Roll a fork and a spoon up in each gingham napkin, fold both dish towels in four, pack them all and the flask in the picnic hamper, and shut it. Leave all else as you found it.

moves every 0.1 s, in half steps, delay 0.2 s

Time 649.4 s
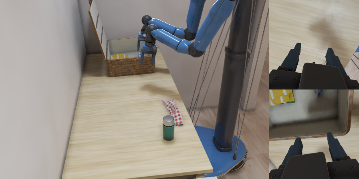C531 R503684694483599498598517508062e586648674 L508684635483598498598517509062e579641587

R507500478500500500532 L508500479500500500522
R515500448 L513500450
R523498422500500503500 L520502422500500503500
R528498403 L528502403
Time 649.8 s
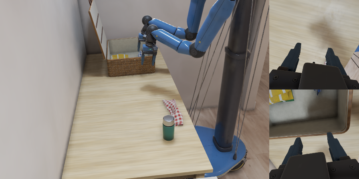C531 R504684691483599498598517508062e587648673 L509684632483598498598517509062e580642585

R530500396501500504500 L531502398500500503500
R531502398 L531504401500500503500
R531504401497500503500 L530506402
R531504401 L528504403
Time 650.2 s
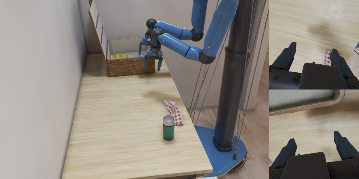C531 R510684670481598499598519508094e597649670 L515685611480598498598520509084e591647574

R531504398499498499500 L532506402
R533504397500498497500 L534506398500500497500
R534506395499500496500 L534506398499500496500
R534508395499500496500 L537508398499500496500
